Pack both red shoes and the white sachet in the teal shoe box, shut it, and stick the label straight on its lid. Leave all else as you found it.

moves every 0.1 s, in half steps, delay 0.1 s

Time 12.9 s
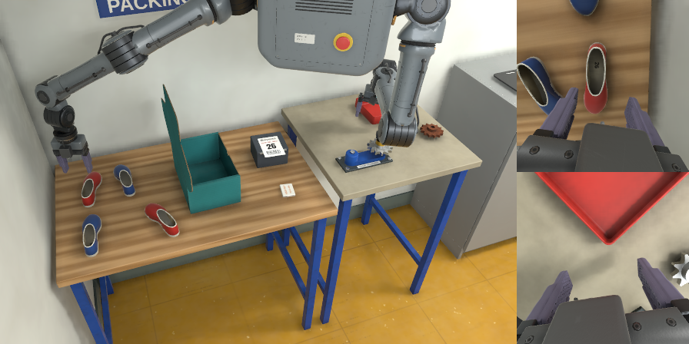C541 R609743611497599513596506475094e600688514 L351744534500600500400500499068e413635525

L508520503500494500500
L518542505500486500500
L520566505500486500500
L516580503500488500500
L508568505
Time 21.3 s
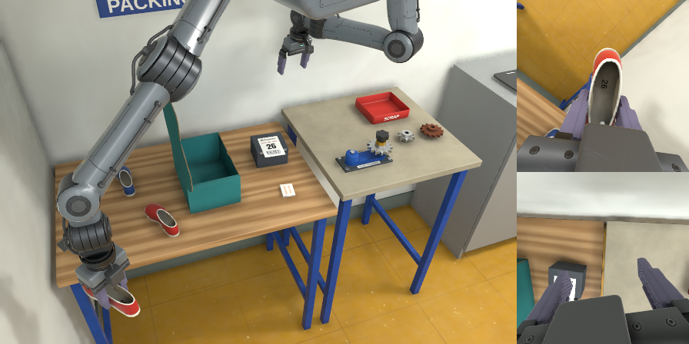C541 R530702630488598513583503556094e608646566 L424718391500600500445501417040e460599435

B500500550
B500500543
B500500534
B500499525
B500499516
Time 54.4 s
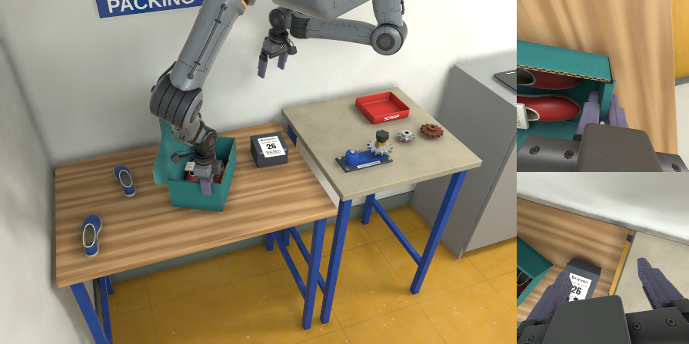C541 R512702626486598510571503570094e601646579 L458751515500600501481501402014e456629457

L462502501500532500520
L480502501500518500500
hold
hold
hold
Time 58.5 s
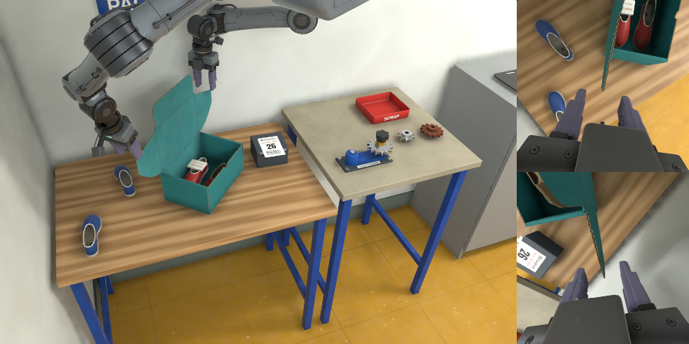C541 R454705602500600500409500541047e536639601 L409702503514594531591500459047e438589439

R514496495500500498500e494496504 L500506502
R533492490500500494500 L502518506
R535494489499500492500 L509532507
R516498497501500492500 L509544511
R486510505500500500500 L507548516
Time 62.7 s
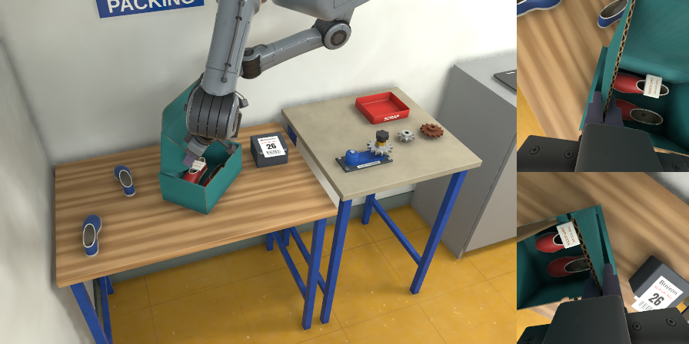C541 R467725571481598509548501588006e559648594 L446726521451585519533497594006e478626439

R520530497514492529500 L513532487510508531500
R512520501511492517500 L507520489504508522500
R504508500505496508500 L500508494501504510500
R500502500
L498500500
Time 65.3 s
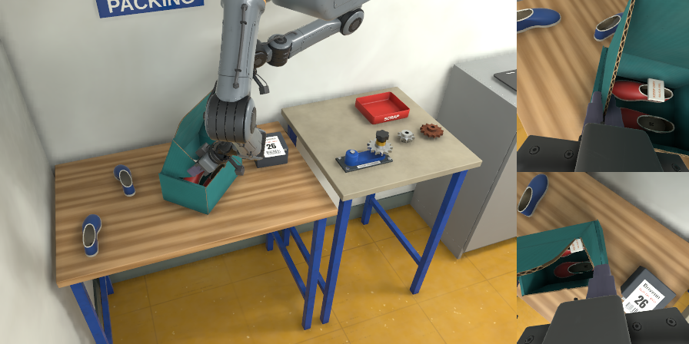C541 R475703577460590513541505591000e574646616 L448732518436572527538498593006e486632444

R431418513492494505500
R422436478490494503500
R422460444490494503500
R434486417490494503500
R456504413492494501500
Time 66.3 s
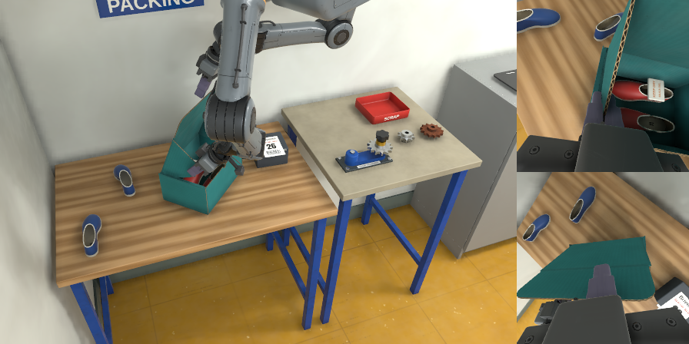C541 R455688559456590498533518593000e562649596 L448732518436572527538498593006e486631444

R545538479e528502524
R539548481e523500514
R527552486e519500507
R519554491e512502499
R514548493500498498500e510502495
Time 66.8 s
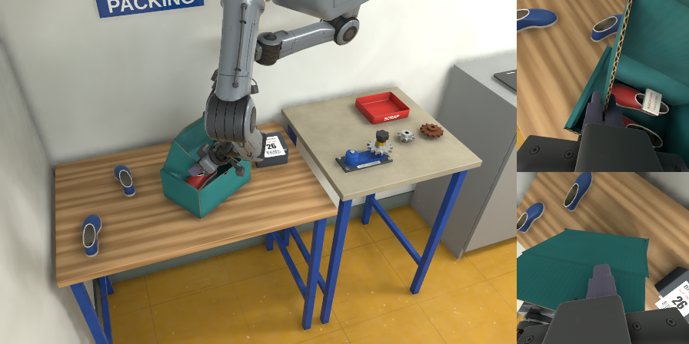C541 R465698555454589498533519593000e567649602 L449732519436571531539496592007e486631443

R510528493e506502494
Re504502494
hold
hold
L496500496488496499523
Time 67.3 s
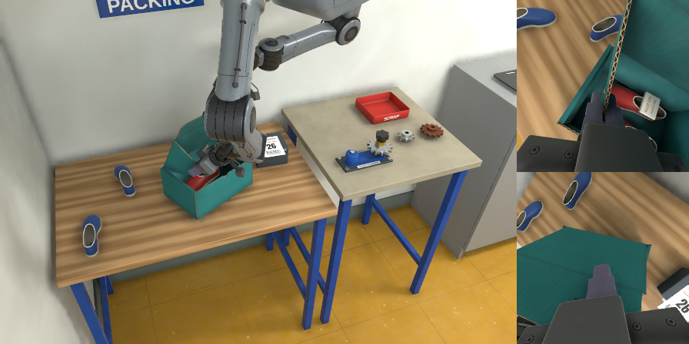C541 R465702554453588498532520593000e568649602 L449732519436570532539494592008e486631443

L496498496
hold
hold
hold
R500502502500500498500
hold
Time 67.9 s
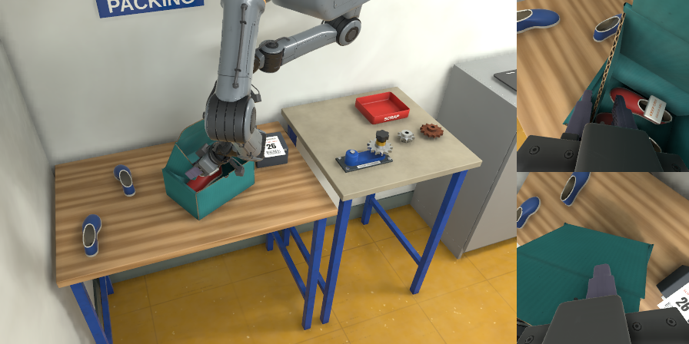C541 R466704554455589497532519593000e568649602 L448732518436572528538498592031e486631444

L502500500
L504498500500500500500
L508492497
L517482491
L533466486
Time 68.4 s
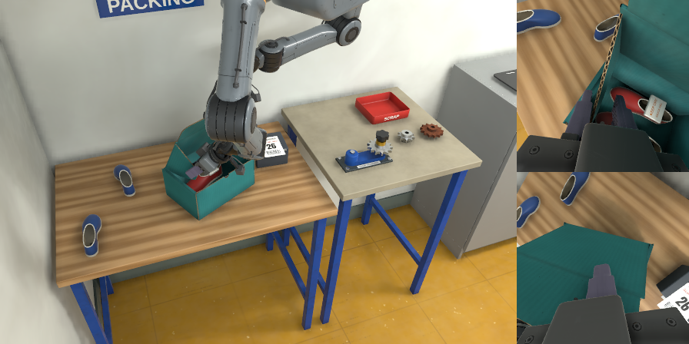C541 R466704554455589497532519593000e569649601 L449731518436572527538499593031e487631443

L541454481498502498469
L540448475492506497500
L516452471484514495500
L478462470477524490500e425442465
L442472474473532486500e386426472
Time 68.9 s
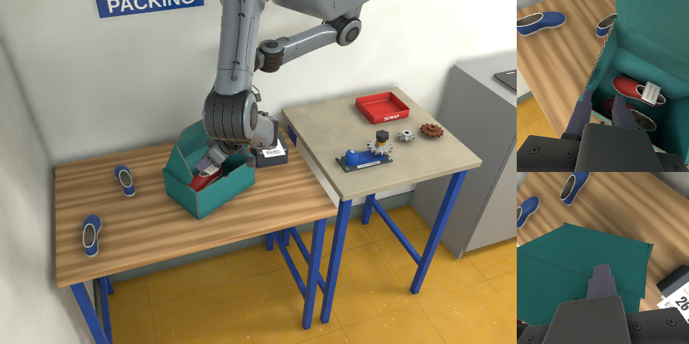C541 R467704554455589497532519593000e569649601 L457719512440576526543504590031e486623435

L419480486471538482500
L412486500471540482500
L417492514473540484500e397434516
L427498523475538482500
L430500531477538482500
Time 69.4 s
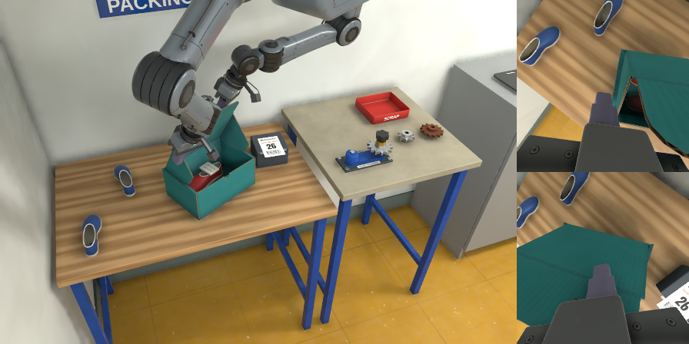C541 R466704554455589497532519593000e569649601 L438714510460589522572516567000e455603432

L433508549476542480500
L439516569476546480500
L450524590476548478500
L464534605476550476500
L481544620478550476500
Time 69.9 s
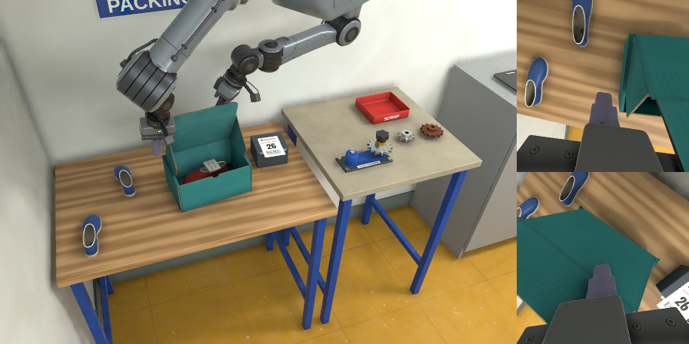C541 R466704554455589498533519593000e568649602 L421717524484598513595512528000e446614448

L499552624482548477500
L515558617484544479500
L524560609487538481500
L531558594489534485500
L535554574491528487500
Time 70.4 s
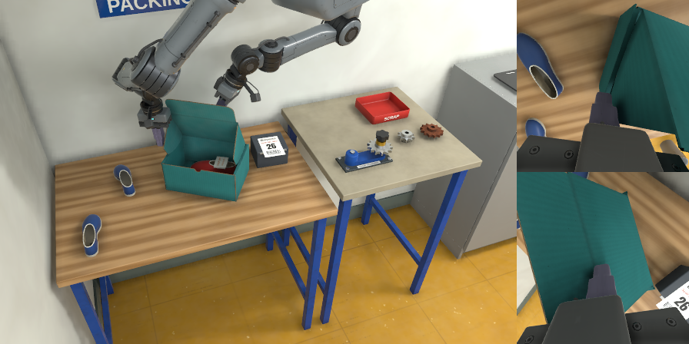C541 R466704554455589498533518593000e568649602 L420731554507600501598493484000e440629491

L536550558493522488500
L539550545493520490500
L546546531495518492500
L551544512498514494500
L564552495
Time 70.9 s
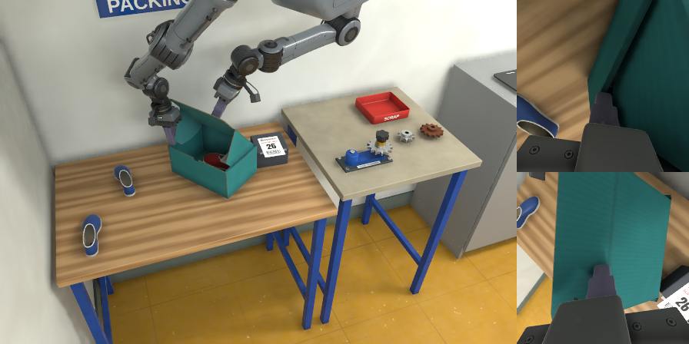C541 R466704554455589498532519593000e568649601 L426741568517598493591482463000e445628522

L512504503500498500510
L510504503500498498505
hold
hold
hold
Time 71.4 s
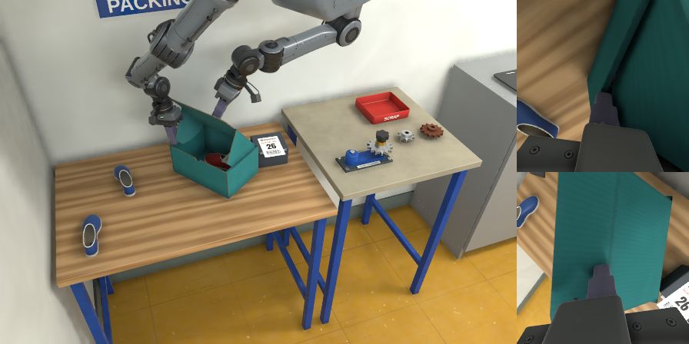C541 R466704554455589497532519593000e569649601 L427741569518598492590481461000e445628523

L502504502
hold
R504496504 L500498500
R509492507 L488490501
R509486511 L468482498
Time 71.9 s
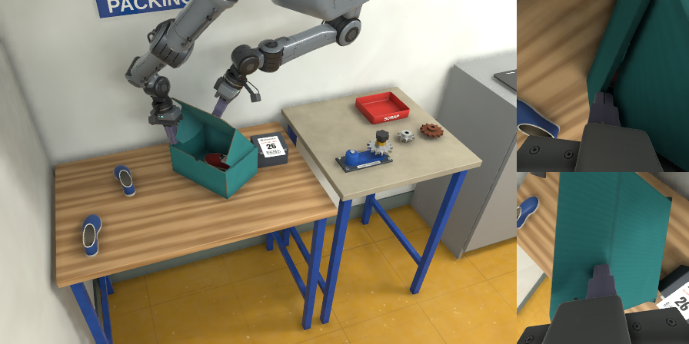C541 R467704554455589497532519593000e569649602 L427741569518598492590481461000e445628523

R509482511 L447478492500498500540
R509474513 L436478479500500500540
R511470515 L436478473500500500540
R516464521 L447480464506500498540
R522460524 L461480455515502491529
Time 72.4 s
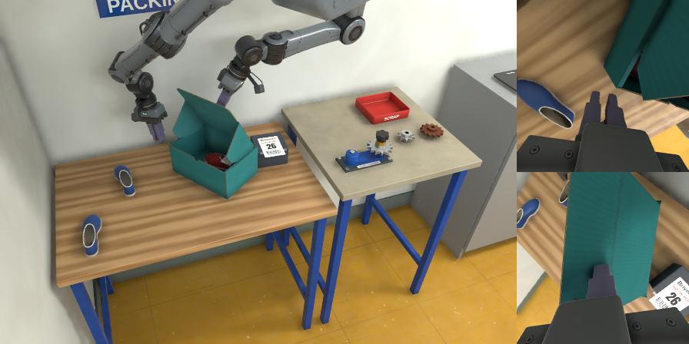C541 R469698558455589497532519593000e573649604 L413735565518598492590481462018e440622526

R526462524 L490486443523504486500
R524468524 L524488442527504486500
R526472524 L546490439529502486500
R524474522 L567492435535504483500
R520476523 L587494433539504481500e543516352
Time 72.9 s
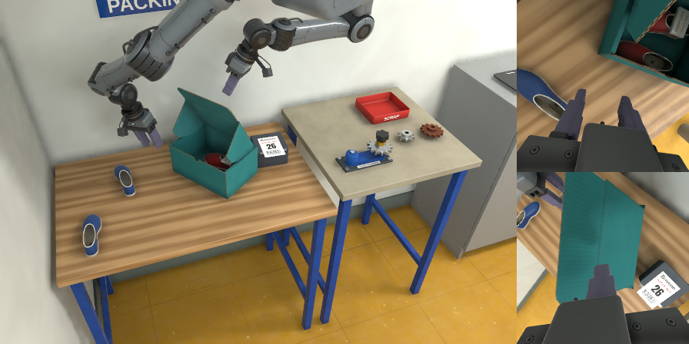C541 R476688565455589497532519593000e581648607 L414731550528595512587480455047e436625496

R517482515 L603496432541504481500e556510362
R513488513 L608498436541502483500e559500377
R507494508 L608500442541502485500
L610502446541502485500
L615506454541502485500
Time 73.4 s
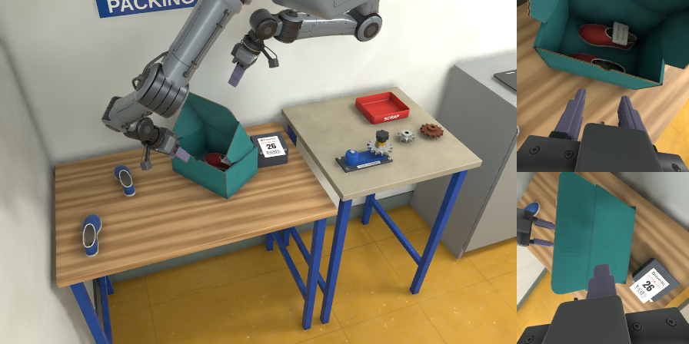C541 R480683569455589497532519593000e586647607 L441730533542579544583486446047e450627461

L614512466541500487500
L608520490537500489500
L593528511531500492500
R500500502 L564528527520500495500
L536524529510500497500
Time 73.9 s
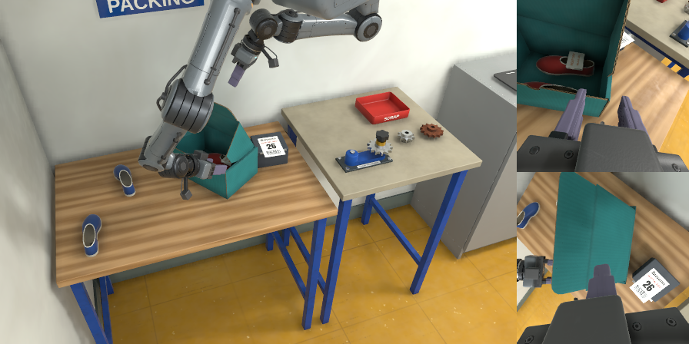C541 R480683569455589497532519593000e586648607 L470734527550554568581498442047e464631453

L515512519
L504504506
hold
hold
L500500500492500505500
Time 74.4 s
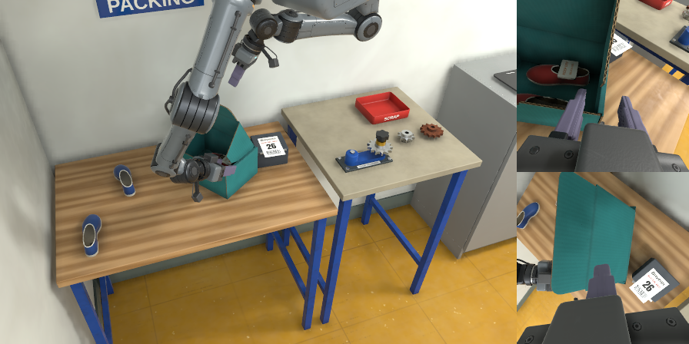C541 R480683569455589497532519593000e586647607 L475737531550550570581500442047e466634458

L500502498483500511500
L500502496473500520500
L500502498470500524500
L502506502472500522500
L505514508479500516500
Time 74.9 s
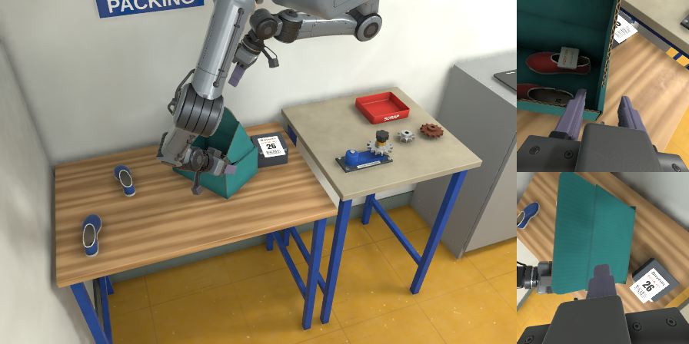C541 R480683569455589497532519593000e586647607 L476738531543568559581500442047e469631450

L513526517489500509500
L520536523496500502479
L518534523
L513528519500500500460
L507516510500500500460
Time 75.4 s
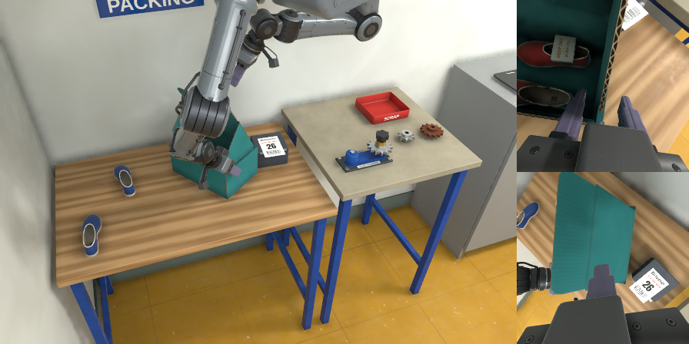C541 R480683569455589498532519593000e586647607 L479745535538577552581500442047e472635454

L502504502500500500460
L500500500500500500468
hold
hold
hold
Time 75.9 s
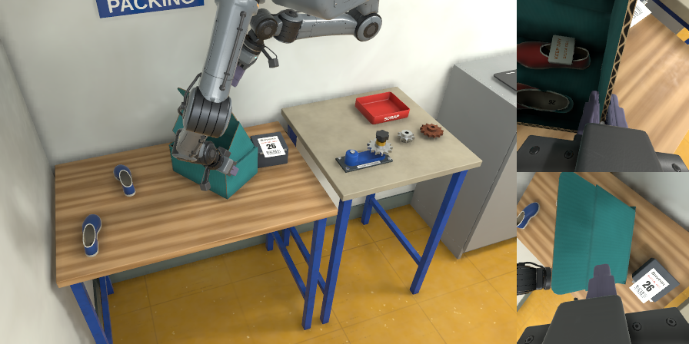C541 R480683569455589497532519593000e586647607 L480747536538577552581499442013e473636456

hold
L499500488500494500500
L498500478500488500500
L505500480500478500500
L512500493500468500500
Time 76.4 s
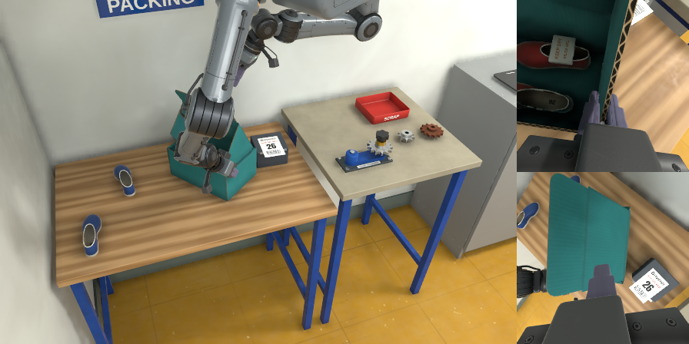C541 R480683569455589497532519593000e586647607 L480747533534577554585500447013e474635454

L519500507500464500500
L519500513500464500500
L517500517500464500500
L518500521500464500500
L516500525502466500500
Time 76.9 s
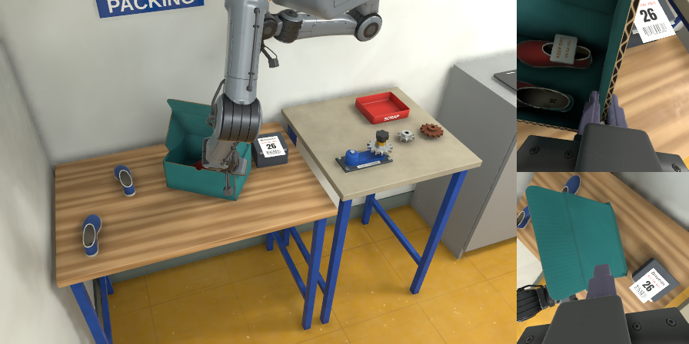C541 R480683569455589497532519593000e586647607 L484747536514577562598500479013e489634448

L514500527502466500500
L512500531500464500500
L510500533500464500500
L506500534500464500500
L504500534502464500500
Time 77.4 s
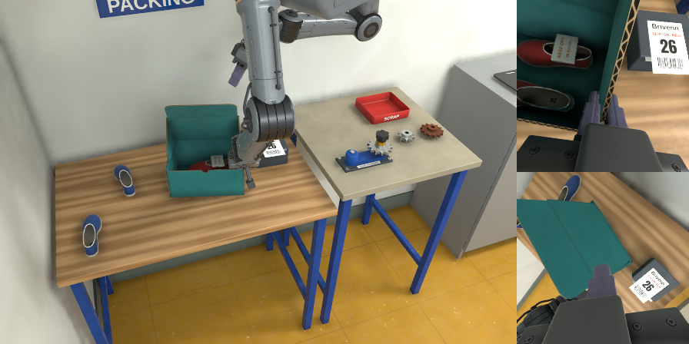C541 R480683569455589497532519593000e586647607 L487747544492577563599500513013e507636451

L503500538502464500500
L503500538500466500500
L500500532500472500500
L498500522500480500500
L497500510500490500500
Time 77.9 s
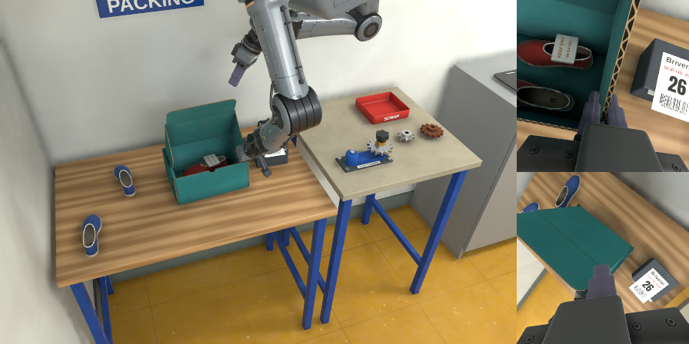C541 R480683569455589498532519593000e586647607 L488747553473577558591500542013e522638462

L498500504
hold
hold
R476506496504484504500
R451512490511464507500
R438516480519446513500
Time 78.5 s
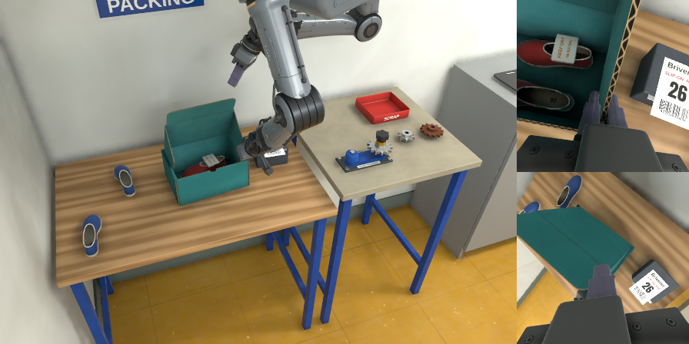C541 R478684569454589497528518594000e585648605 L487747554471577557589500545013e523639464

R434518473529434516500
R435510463539434513500
R445504458545442511500
R467506456539458507500
R489512459526474504500
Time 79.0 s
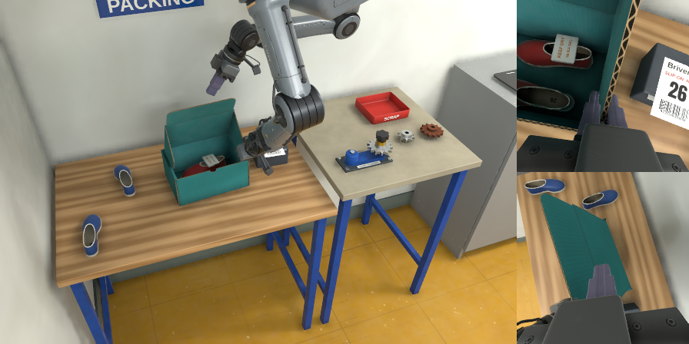C541 R461687560447585495472488595000e566646612 L487747554471577557589500545013e523639464

R503516460512486501500
R512518467
R514516471500500500500
R512516471
R514520469
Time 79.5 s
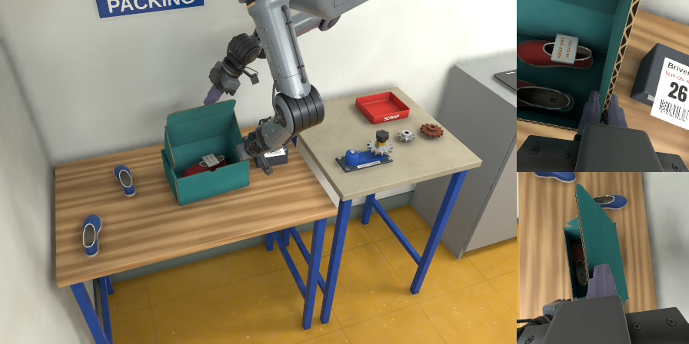C541 R461691550446584499460475588000e554642616 L487747554471577557589500545013e523639464

R514524467
R514528471
R510530475
R505522488
R502510496
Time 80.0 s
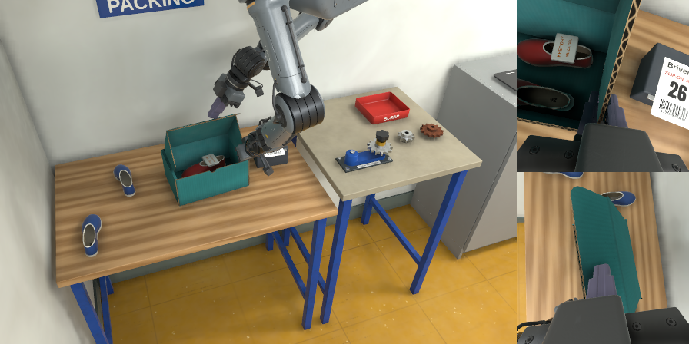C541 R465697542446584499461475589000e550641614 L487747554471577557589500545013e523639464

R502504498
L500500502
R502506496
R503518492
R507532485
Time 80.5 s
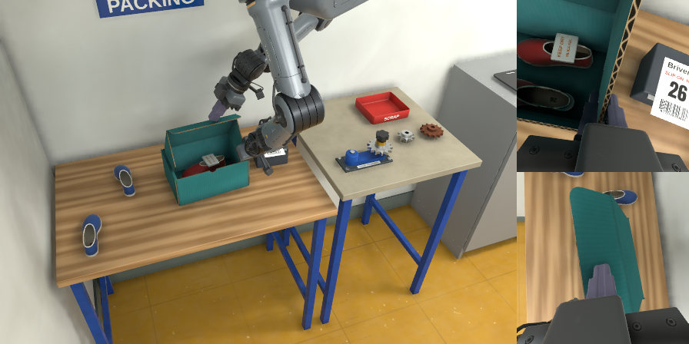C541 R465699542446584499461475589000e550641613 L487747554471577557589500545013e523639464

R507540485
R503544490 L500500504500500500500
R502544496
R500538500
R502526504
